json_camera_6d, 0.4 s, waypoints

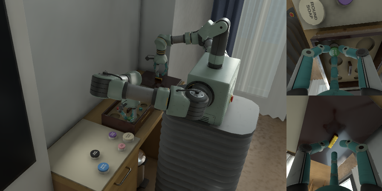R 109 -150 1996, -5 85 53, 42 -46 78, 32, tips 0 -24 147, 21 12 146, -20 12 147. L -70 118 1539, -7 83 55, -100 -6 -2, 25, tips 0 21 146, 17 -10 145, -18 -10 146. Base. Camera 985, 5 -85 -52
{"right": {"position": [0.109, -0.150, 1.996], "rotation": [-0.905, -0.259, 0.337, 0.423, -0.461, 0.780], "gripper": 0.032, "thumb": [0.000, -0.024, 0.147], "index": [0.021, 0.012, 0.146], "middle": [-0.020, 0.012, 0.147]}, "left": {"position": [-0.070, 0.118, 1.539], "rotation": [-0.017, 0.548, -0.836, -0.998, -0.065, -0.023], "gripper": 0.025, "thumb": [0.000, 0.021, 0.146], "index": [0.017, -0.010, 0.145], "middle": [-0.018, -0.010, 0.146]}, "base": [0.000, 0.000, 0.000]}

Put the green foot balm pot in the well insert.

{"right": {"position": [0.109, -0.150, 1.996], "rotation": [-0.905, -0.259, 0.337, 0.423, -0.461, 0.780], "gripper": 0.032, "thumb": [0.000, -0.024, 0.147], "index": [0.021, 0.013, 0.147], "middle": [-0.020, 0.012, 0.146]}, "left": {"position": [-0.071, 0.126, 1.544], "rotation": [-0.017, 0.549, -0.836, -0.998, -0.066, -0.023], "gripper": 0.010, "thumb": [0.000, 0.014, 0.143], "index": [0.007, -0.005, 0.141], "middle": [-0.007, -0.004, 0.141]}, "base": [0.000, 0.000, 0.000]}
